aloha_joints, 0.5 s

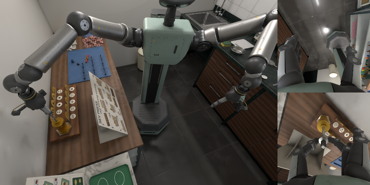R joints -44 144 -16 61 -29 64 -126, 539 -655 1052, -2 1 -100, -47 -88 0, 23, tips 0 -22 145, 23 82 144, 0 18 146, -23 79 145. L joints -23 131 17 122 -59 25 -127, 435 372 1015, 0 0 -100, 0 -100 0, 126, tips 0 76 145, 23 -74 147, 0 -74 147, -23 -74 147. Torso joints 715. Base. Camera 890 -183 1706, -61 2 -79, -2 100 4
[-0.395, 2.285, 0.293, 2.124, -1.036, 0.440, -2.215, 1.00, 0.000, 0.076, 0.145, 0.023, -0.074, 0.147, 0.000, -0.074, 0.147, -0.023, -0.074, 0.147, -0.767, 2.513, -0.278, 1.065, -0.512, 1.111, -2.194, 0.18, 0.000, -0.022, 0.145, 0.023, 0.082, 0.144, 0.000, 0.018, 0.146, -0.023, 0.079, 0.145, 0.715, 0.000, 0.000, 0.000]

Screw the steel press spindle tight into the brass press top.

[-0.396, 2.286, 0.294, 2.123, -1.035, 0.440, -2.214, 1.00, 0.000, 0.076, 0.145, 0.023, -0.074, 0.147, 0.000, -0.074, 0.147, -0.023, -0.074, 0.147, -0.787, 2.500, -0.263, 1.071, -0.501, 1.084, -2.185, 0.06, 0.000, -0.013, 0.142, 0.023, 0.083, 0.143, 0.000, 0.005, 0.141, -0.023, 0.079, 0.145, 0.715, 0.000, 0.000, 0.000]
